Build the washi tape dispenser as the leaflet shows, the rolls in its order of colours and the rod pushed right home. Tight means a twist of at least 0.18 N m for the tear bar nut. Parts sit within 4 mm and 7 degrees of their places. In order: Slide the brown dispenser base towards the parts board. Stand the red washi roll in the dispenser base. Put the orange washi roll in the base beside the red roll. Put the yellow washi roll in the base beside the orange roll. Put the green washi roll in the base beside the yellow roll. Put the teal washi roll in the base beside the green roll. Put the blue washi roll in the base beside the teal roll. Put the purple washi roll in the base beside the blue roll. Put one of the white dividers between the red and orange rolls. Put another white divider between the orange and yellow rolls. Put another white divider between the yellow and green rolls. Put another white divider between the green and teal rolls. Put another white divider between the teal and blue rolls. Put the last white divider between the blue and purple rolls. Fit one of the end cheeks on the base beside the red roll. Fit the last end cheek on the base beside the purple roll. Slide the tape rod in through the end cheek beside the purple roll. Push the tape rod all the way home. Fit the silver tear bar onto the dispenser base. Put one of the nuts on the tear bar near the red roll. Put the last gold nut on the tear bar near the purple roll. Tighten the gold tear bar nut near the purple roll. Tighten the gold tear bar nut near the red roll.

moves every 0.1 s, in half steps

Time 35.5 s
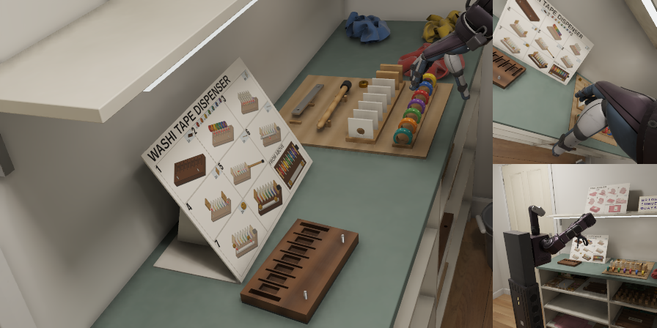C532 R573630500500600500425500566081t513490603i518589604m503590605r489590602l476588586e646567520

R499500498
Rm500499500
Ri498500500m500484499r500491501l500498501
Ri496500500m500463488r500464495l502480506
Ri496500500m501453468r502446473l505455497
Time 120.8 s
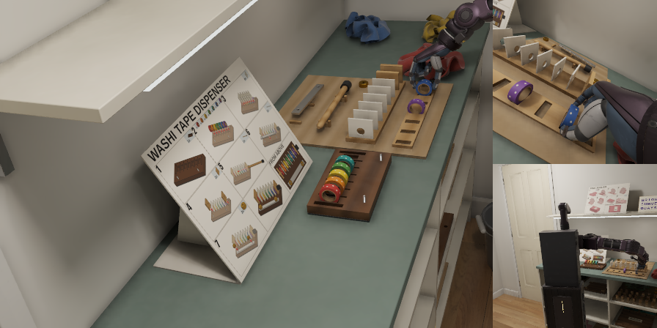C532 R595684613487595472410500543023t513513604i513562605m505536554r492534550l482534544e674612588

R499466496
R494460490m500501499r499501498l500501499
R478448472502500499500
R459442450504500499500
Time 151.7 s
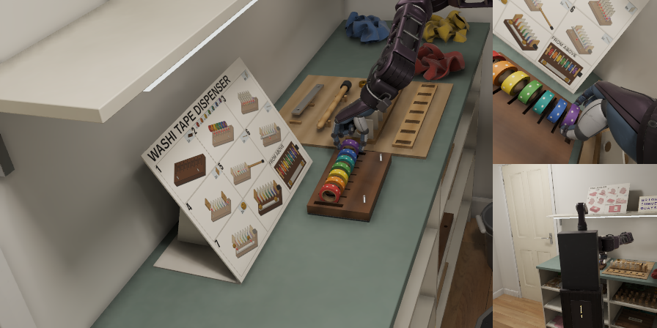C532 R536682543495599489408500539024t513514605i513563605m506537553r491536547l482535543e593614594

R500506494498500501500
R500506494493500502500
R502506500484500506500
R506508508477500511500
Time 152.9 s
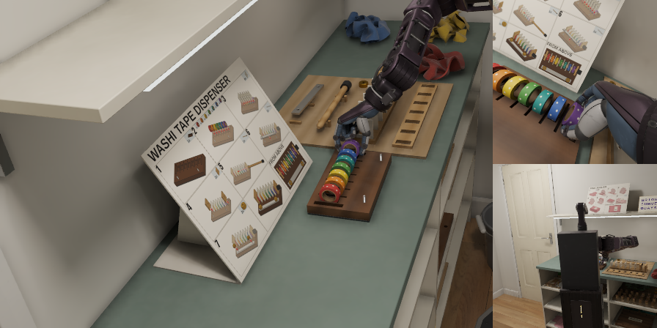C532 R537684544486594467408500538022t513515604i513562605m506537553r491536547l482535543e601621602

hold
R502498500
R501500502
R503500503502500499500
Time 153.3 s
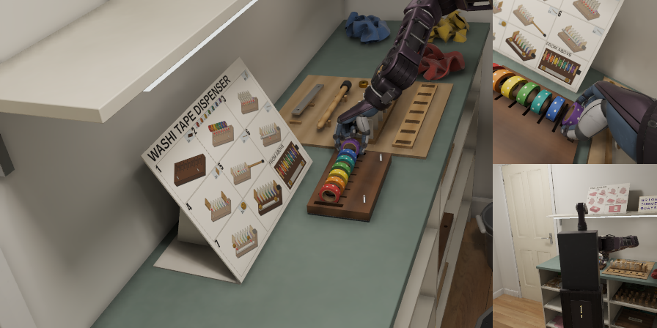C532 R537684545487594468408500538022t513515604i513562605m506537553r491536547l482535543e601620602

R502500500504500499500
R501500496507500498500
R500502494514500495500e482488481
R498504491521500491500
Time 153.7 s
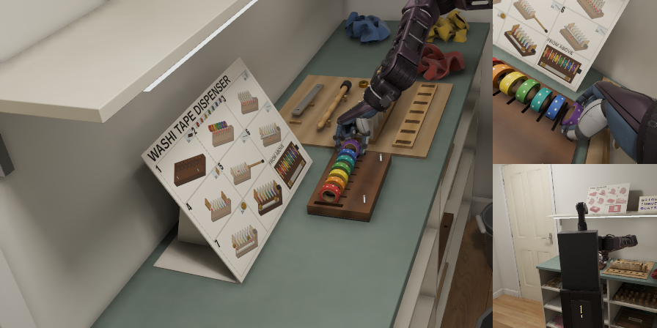C532 R537685544489596475408500538023t513515604i513562605m506537553r491536547l482535543e599619600

R497504489523500489500
R499504489523500489500
R500502494516500494500
hold
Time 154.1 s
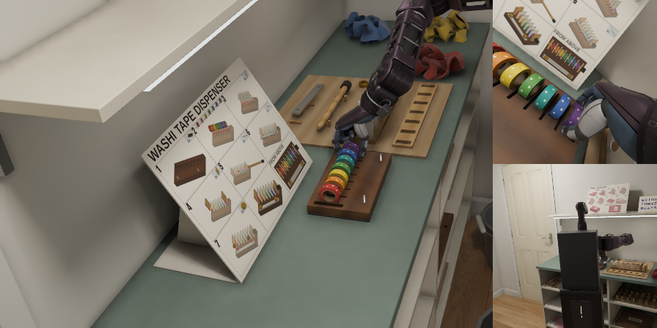C532 R536686543496599488408500538023t513515604i513562605m506537553r491536547l482535543e594617594

hold
hold
Rt500512498i501487498
R501496496t500505499i501495499
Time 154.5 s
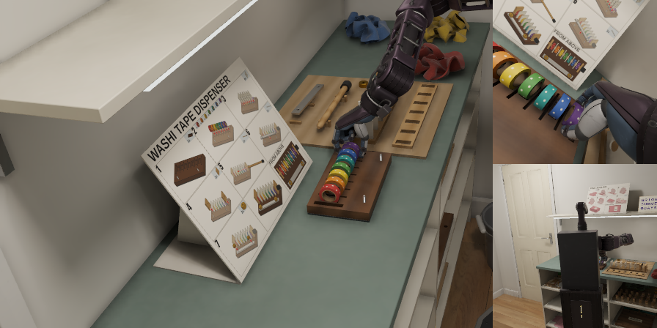C532 R536686543495599488408500538023t512515604i512562605m506537553r491536547l482535543e594617594

Rt500499500i500501500
R502494499t500497500i500503500
R502482500t500496500i500504500
R503466505498500501500t500486500i500514500m500499503r500500501l500499503
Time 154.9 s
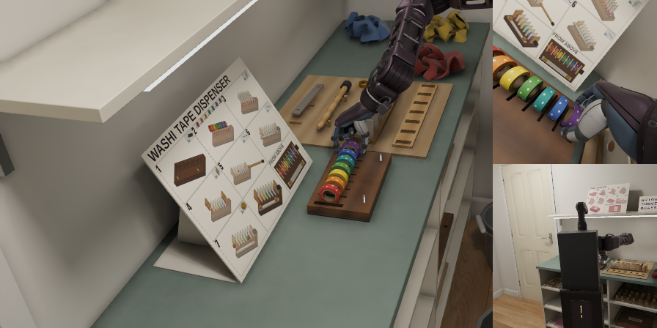C532 R536683544495599488408500538029t512511604i512567605m506537553r491536547l482535543e594616594

R515458529495502503500t500479499i500521499m500499506r500498505e525472538
R530456559491504504500m500499507l501498505e548468562
R539462580486504505500t500491499m500500505r500499503l500500503
R542472587486504505500m500500504r500500502l500500502
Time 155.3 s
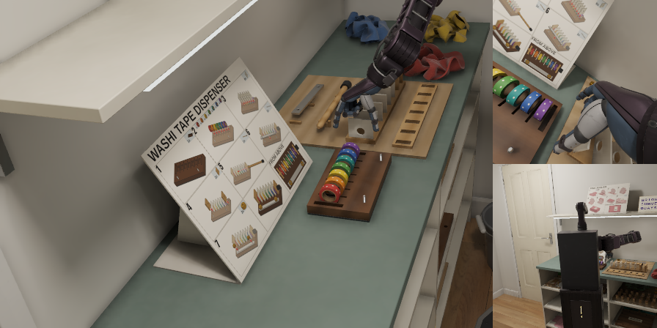C532 R543675557492598480409500540057t512492604i512586604m506536560r491534552l482534548e604611607

R532482568491504504500r500500502l500500501
R522488543493502502500l500500501
R510494519r500500502
Rl501500501
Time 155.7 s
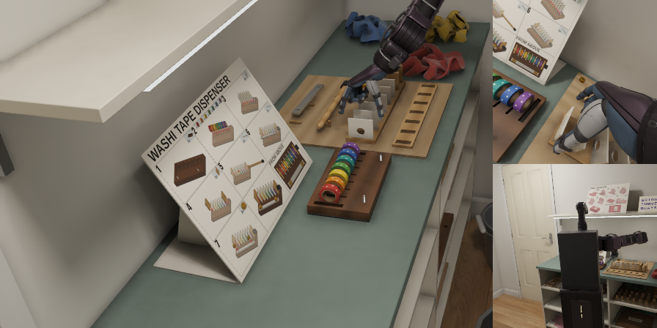C532 R546672566490597476409500542057t512492604i512586604m506536562r491534554l481534549e615610615

R500500498
Rr500500501
hold
Rl500499501
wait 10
R500532500t500505501i500495501
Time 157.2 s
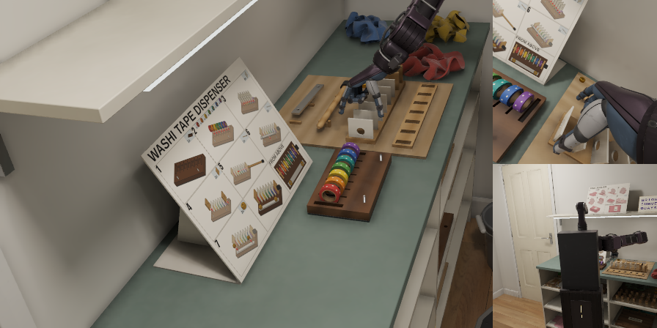C532 R546673566490597476409501542057t512492604i512586604m506536562r491534555l482533550e615610615

R498560500500502502500t500515501i500485501e493528494
R498546500
R500516498t500511500i500490500
Rt501500500i500499500
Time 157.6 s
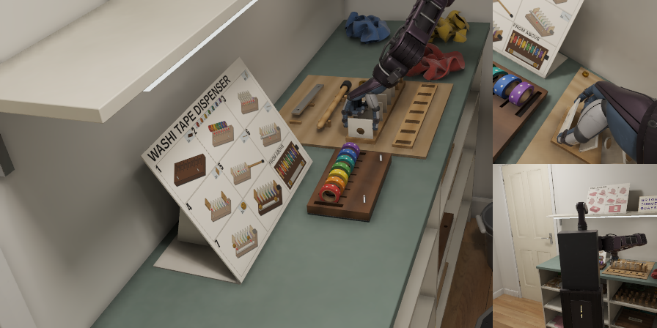C532 R546681566489596476409500543039t512504605i512573605m506536562r491534555l482533550e614614614

Rt501506500i501494500m500500498r500500498l500501499
Rt500512500i501488500m500500497l501500498
Rt500513500i501488500r500500497l501500498
Rt500516499i501485499m500500497l501500498
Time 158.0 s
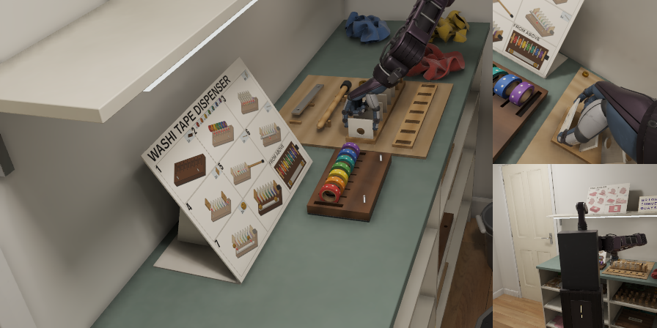C532 R546681566489596476409500543038t512504605i513572606m506536560r491534554l482533548e614614614

Rm500500497r500500498l501500498
R500496498t501515499r500500498l501500498
R500490498m500500497r500500498l500500498
R500480498
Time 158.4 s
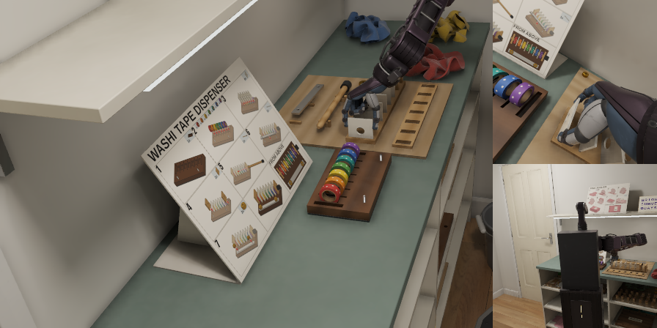C532 R546680566489597476409500543037t512505605i513572606m506536556r492533551l483533546e614614614

R500474498m500500497r500500498l500500498
R500470498
R501466496
R496460484m500501499r500501498l500501499
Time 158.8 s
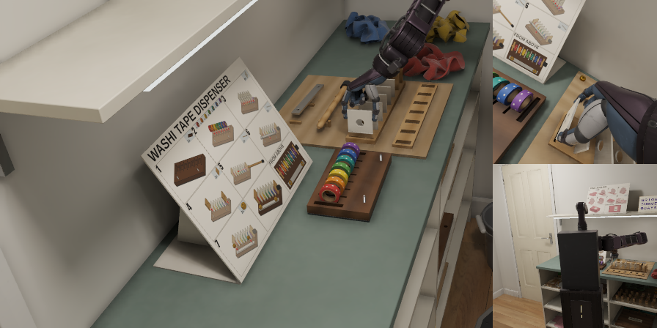C532 R546674566489597476409500543037t512505604i513572605m506536554r492533549l482533544e615611615

R488460468501498502500
R476466442501498504500e458484471
R465476419501498504500e438490451
R460480407500498506500e432492441
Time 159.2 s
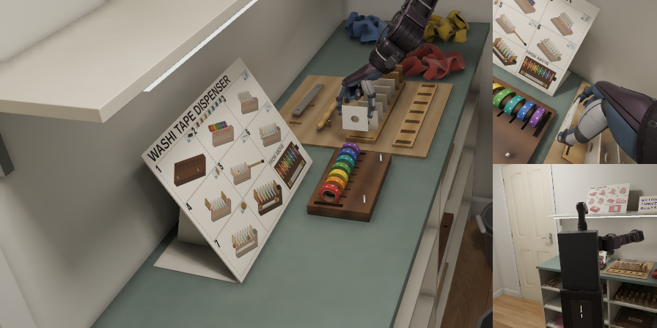C532 R541667554487596477409498541037t512505604i513572605m506537553r492534548l482534544e606608609

R460480407500498506500
R461480410500498508500
R464480408500498508500
R462480408500498506500e449496425
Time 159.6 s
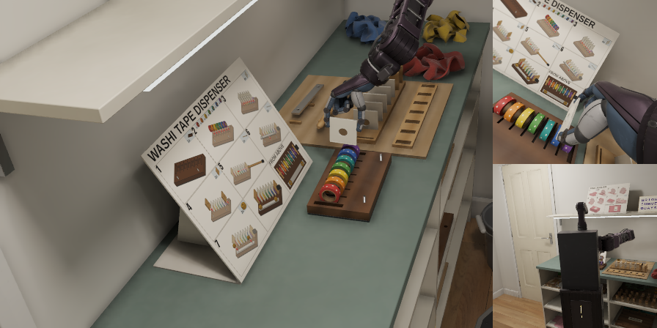C532 R532663535482596476409493540037t512505604i513572605m506537553r492534548l482534544e593608594

R462480408500498506500e453494420
R461480410500498508500e460496422
R464482414500498508500e466500423
R474502433
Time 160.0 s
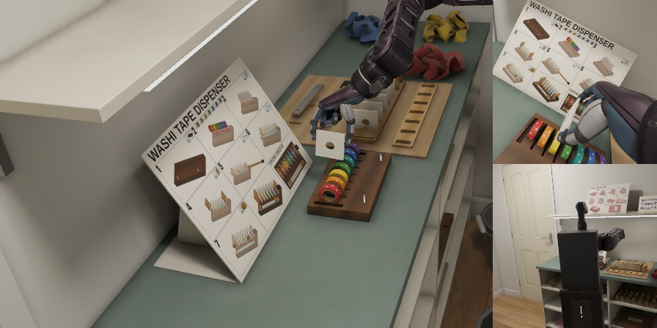C532 R523659515478595476408489539037t512505604i513572605m506537553r492534548l482534544e584607577

R484526457501500504500
R493556480
R500574494
R502566499e501538490
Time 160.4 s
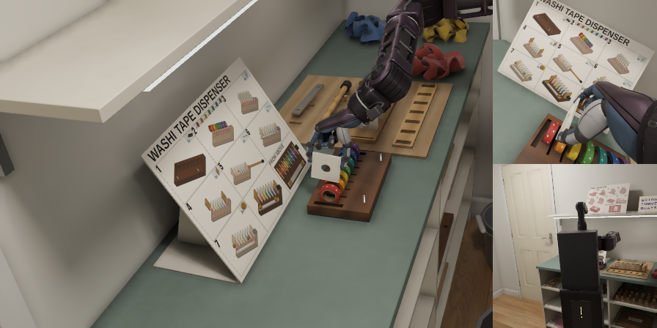C532 R520670510477595477409487539037t512505604i513572605m506537553r492534548l482534544e582615570

R502540499
R502520499
hold
hold
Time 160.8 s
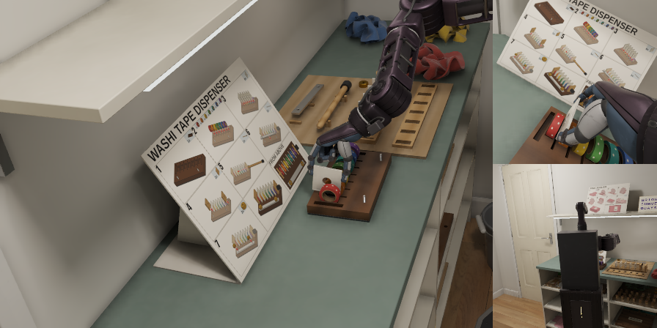C532 R520676510477594477409487539037t512505604i513572605m506537553r492534548l482534544e582618569

R502498499
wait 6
R504500499498500501500
R504502499
R507502498
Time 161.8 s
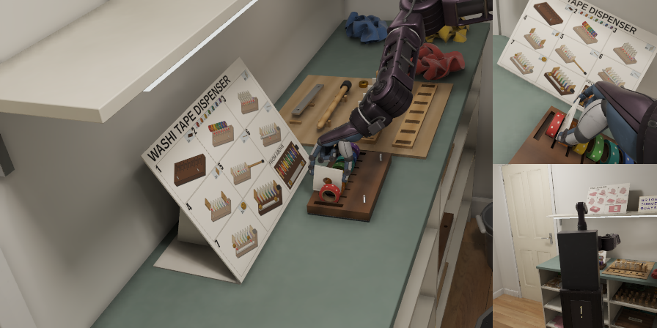C532 R521676510476594476409487539037t512505604i513572605m506537553r492534548l482534544e583618570

R507502496
R509502496
R509502496
R509500496
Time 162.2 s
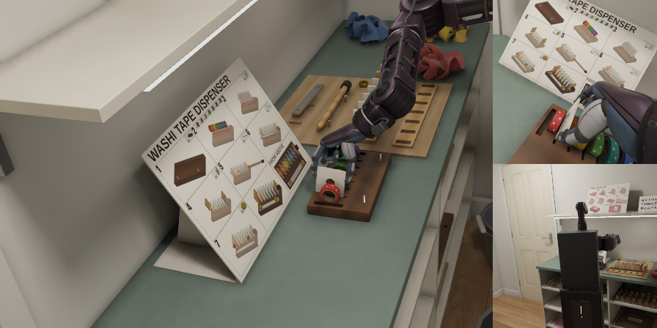C532 R522677509476594476409487539037t512505604i513572605m506537553r492534548l482534544e583619570

R507500496
R505500495
R506500493500500498500
R504500493501500494500
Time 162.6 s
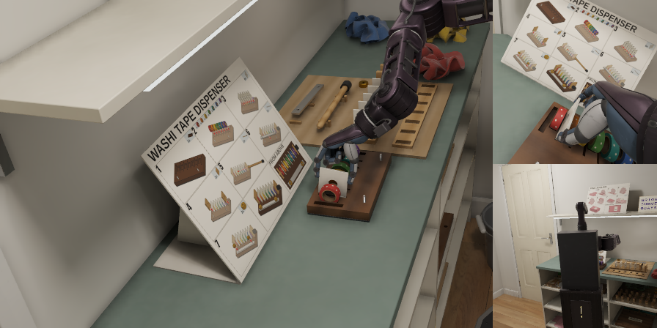C532 R523677509477594476409488539037t512505604i513572605m506537553r492534548l482534544e583619570

R500502494502500490500
R495504497502500486500
R494506499500500484500
R496506501497500487500
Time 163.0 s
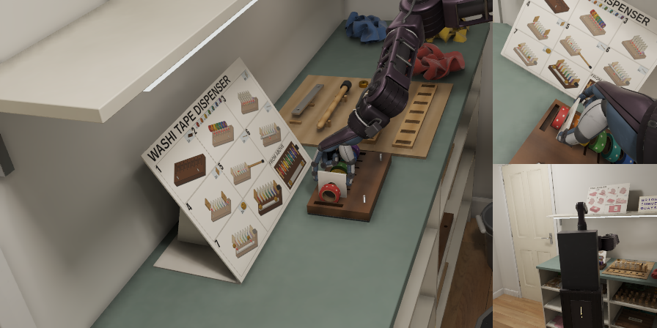C532 R522678508487596476408497539037t512505604i513572605m506537553r492534548l482534544e582619567

R498506500496500493500
R500508500
R500508498500500498500
hold
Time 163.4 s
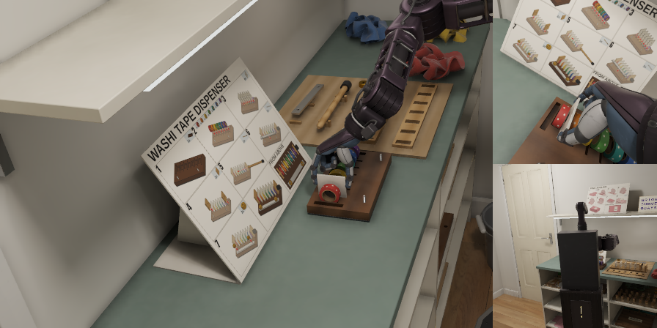C532 R522680508490596475408501539037t512505604i513572605m506537553r492534548l482534544e582620567

hold
hold
R502498500t501508500i501492500r500501500
R502496499t500501500i500499500r500500499
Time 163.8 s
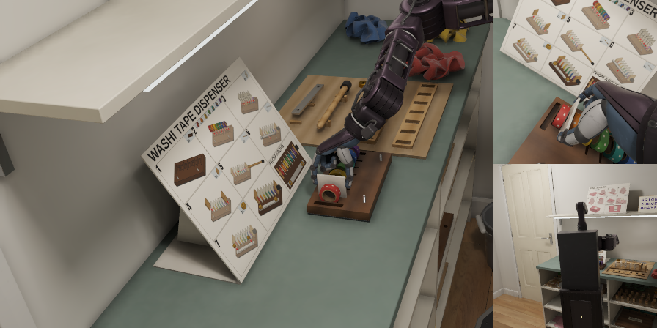C532 R522680509490596475408500539038t513504604i513573605m506537553r492535548l482534544e582620567

Rt500498500i500502500r500499500
R502498500t500496500i500504500r500499500
R507498512t500491500i500509500m500500502r500500502l500500501e501488513
R515496529t500488499i500513499m500500505r500501504e505490528
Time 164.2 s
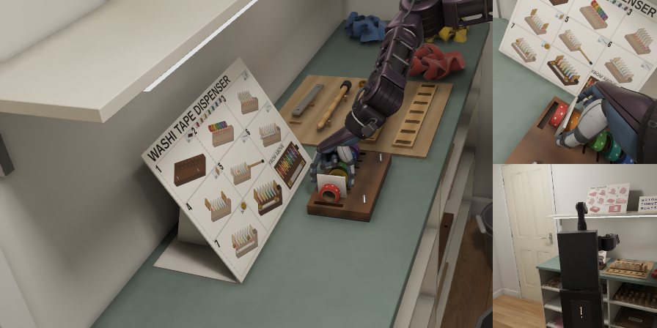C532 R523680510490596475408500539049t513497605i513581606m506537554r492534549l482534544e582618568

R525492554t500492499i500509499r500500504l500499504e515492555
R534490575500502500500m500500505e525486579
R541490589m500500505r500500502e533484587
R543488591r500500502e542486587
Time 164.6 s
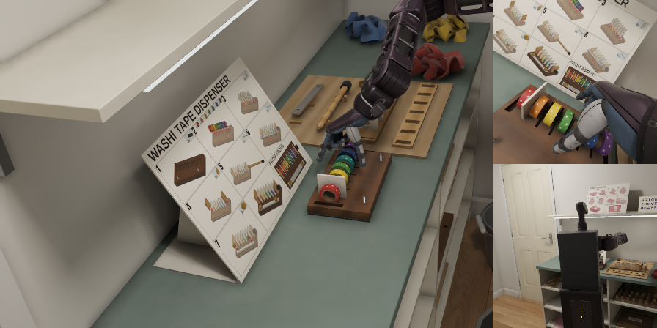C532 R530678528489596475408500540058t513492604i513587605m506537561r492534552l482533548e587616584

R541488591502502500500l501500501e548488585
R540490593r500500502l501500501e552482579
R542490593l500500501
R543488591500500498500r500500502l500500502
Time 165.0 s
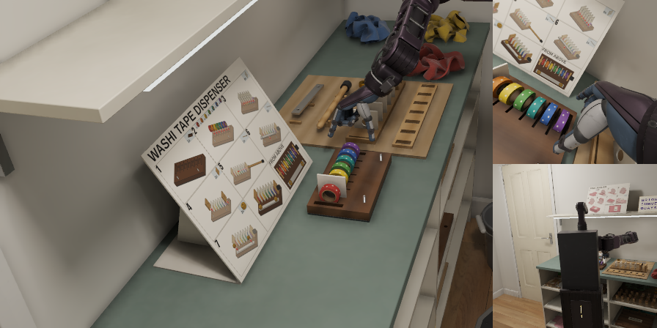C532 R539675548489596476409499541058t513492604i513587605m506537562r492534555l482533549e599613602

R541488591500502498500
R541488591
R541490591e578484557
R537490582
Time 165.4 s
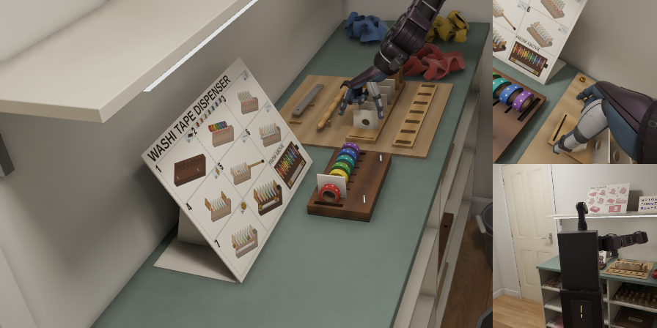C532 R547673568489596476409500541058t513492604i513587605m506537562r492534556l482533550e616610615

R528492561502502499500
R517494537
R508498517
R503500503500500500500
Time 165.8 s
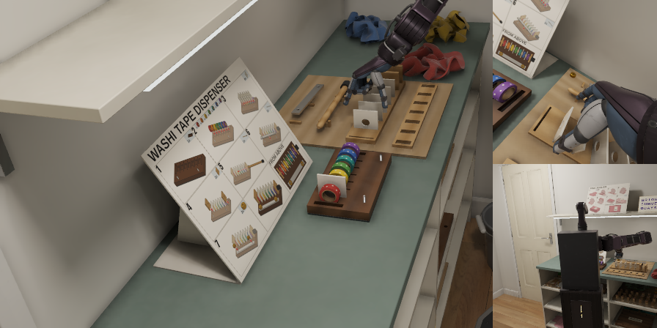C532 R551672576489597477409500542058t513492604i513587605m506537562r492534556l482533550e624609620

R500500498
hold
hold
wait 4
R500532498t500515501i500488501
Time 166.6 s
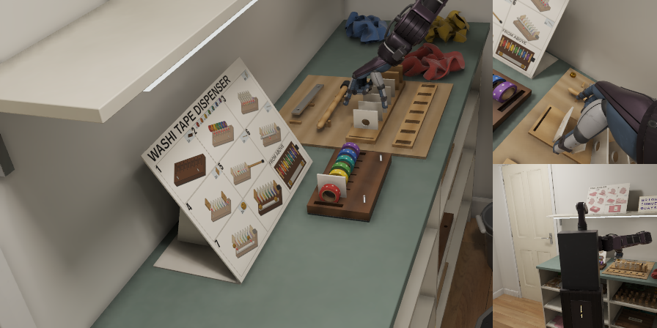C532 R551673576489597477409500542057t513492604i513586605m506537562r492534556l482533550e624609620

R500560498
R500546498t500513500i500489500
R500516498t500504500i500498500
Rt500499500i500496500
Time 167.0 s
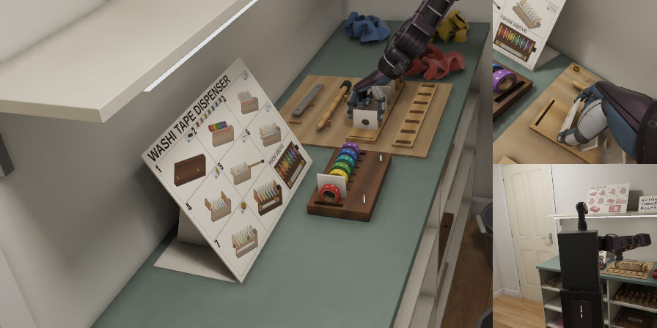C532 R551681576489597476409500542040t513504604i513575606m506537562r492534556l482533550e623613619

Rt500507500r500500499
Rt500513500i500490500m500499498r500500498l500500498
Rt501519499i501487500m500500497r500500497l501500498
Rt501517499i501486500
Rm500500497r500500498l501500498
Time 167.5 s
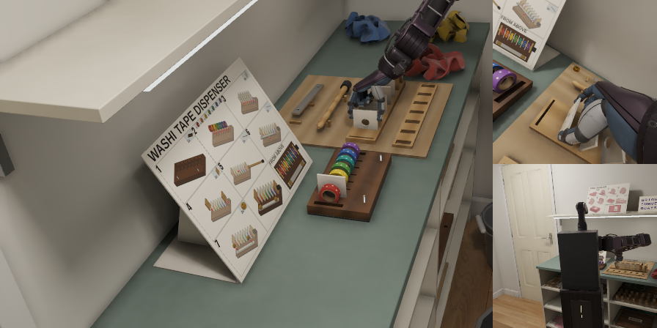C532 R551681576489597477409500542037t513506605i513574606m506537559r492534553l483533548e623613619

Ri501486499r500500498
Rm500500497r500500498l500500498
R500496498r500500498l500500498
R500490498
R500482498m500500498r500500498l500500498
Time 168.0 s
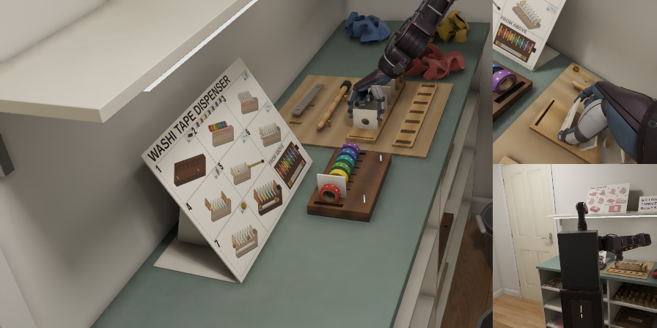C532 R551680576489597476409500542037t513506605i513574605m506537556r492534550l483533545e623613619

R500474498
R500470498e503478503
R498468493m500501498r499501498l500501499e498480500
R489474472501500502500
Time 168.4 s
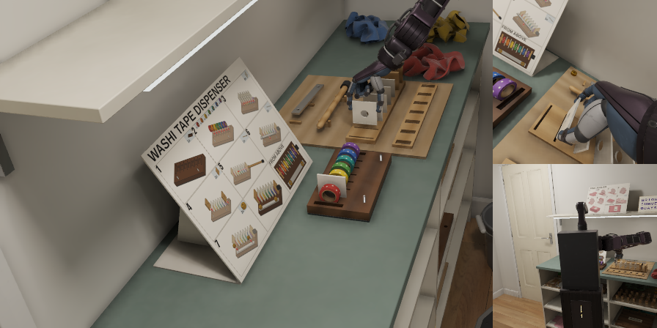C532 R550674575489597477409500542037t513506605i513574605m506537554r492534549l482533544e623609620

R479478447
R468478424501498504500
R461476411500498506500
R460476407500498506500e429492449
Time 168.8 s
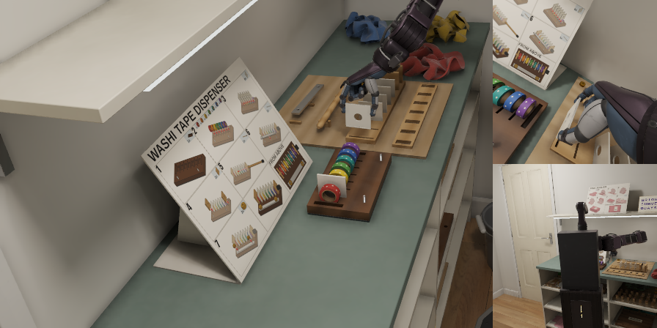C532 R544669561486596477409497541037t513507605i513574605m506538553r491534548l482534543e612609613

R460476407500498506500e430488443
R461476410500498506500e433492437
R462474408500498506500
R460474405500498506500
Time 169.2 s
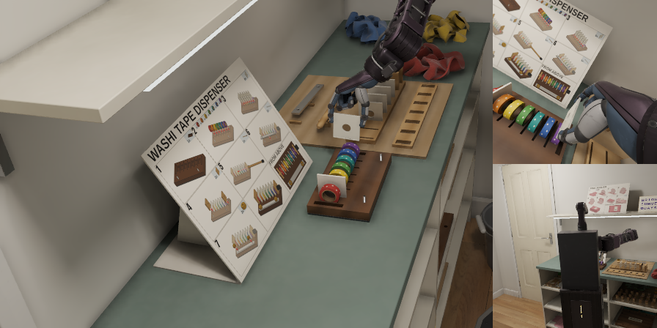C532 R536665544483596477409493540037t513507605i513574605m506538553r491534548l482534543e597607599

R460476405500498508500
R461476410500498508500e454496428
R464480414500498506500e459494426
R472498431499498506500e470500439
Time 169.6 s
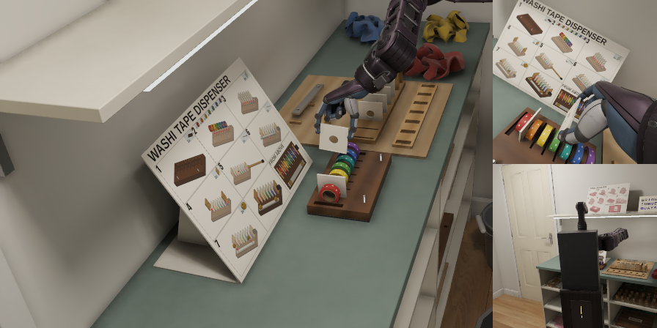C532 R526659522478595477408488539037t513507605i513574605m506538553r491534548l482534543e587607583

R483522454499498504500e482516456
R493552480
R500574494
R502566499
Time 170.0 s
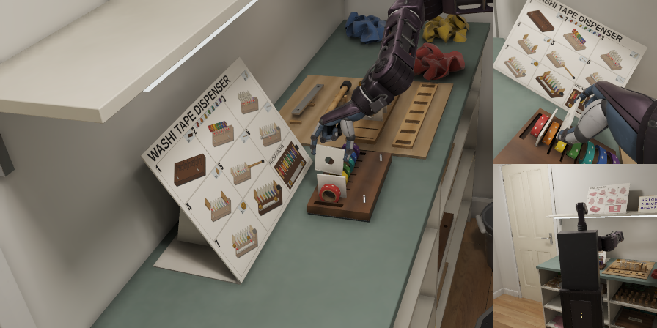C532 R523670516477595476408487538037t513507605i513574605m506538553r491534548l482534543e584614576

R502542499
R502520499
R502506499
hold
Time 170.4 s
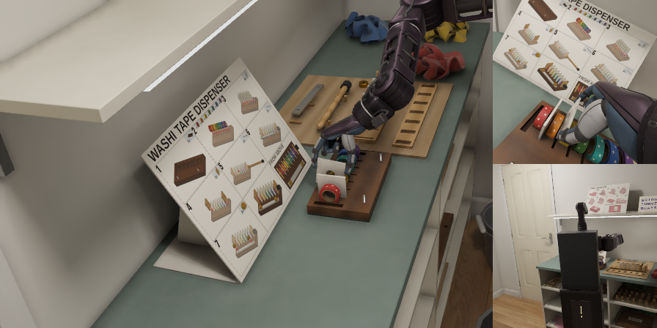C532 R523676516477594476408487538037t513507605i513574605m506538553r491534548l482534543e584618576

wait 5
R502500499
R504502499
R507502498
R507502496
